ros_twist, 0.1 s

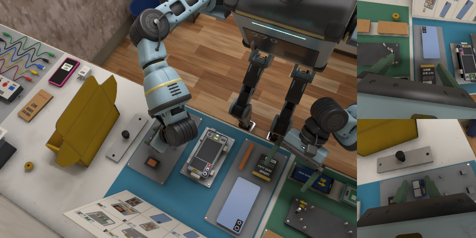R 577 -248 889, 0 -65 -76, -100 0 0, 43. L 523 190 960, 62 -14 -77, -22 -98 0, 110. Base. Camera 882 154 1836, -37 -33 -87, -50 86 -11

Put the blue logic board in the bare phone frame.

right_twist: {linear: {x: 0.000, y: 0.000, z: 0.000}, angular: {x: 0.00, y: 0.00, z: 0.00}}
right_gripper: {position: 0.043}
left_twist: {linear: {x: 0.000, y: 0.000, z: 0.000}, angular: {x: 0.00, y: 0.00, z: 0.00}}
left_gripper: {position: 0.110}
cmd_vel: {linear: {x: 0.000, y: 0.000}, angular: {z: 0.00}}
